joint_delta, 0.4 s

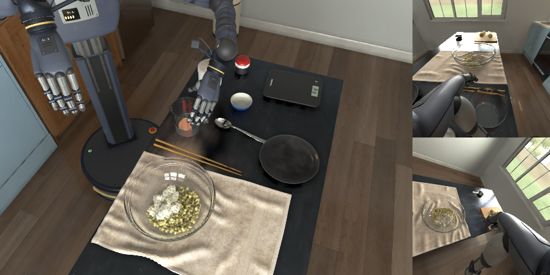R joints 108 25 -79 89 -107 92 -119, 594 -70 1304, 0 0 -100, 100 0 0, 96, tips 15 -12 123, 21 106 124, 4 106 125, -13 107 122, -28 104 102. L joints 28 63 -33 102 98 -54 6, 497 244 1023, -22 -53 -82, -93 38 0, 96, tips 15 26 115, 21 -119 116, 3 -119 118, -13 -120 113, -28 -117 93. Torso joints 797. Camera 1220 -9 1833, -56 24 -79, 40 92 0

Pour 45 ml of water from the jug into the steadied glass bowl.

L467455558363688438384500t500501500i500500500m500500500r500501501l500500500
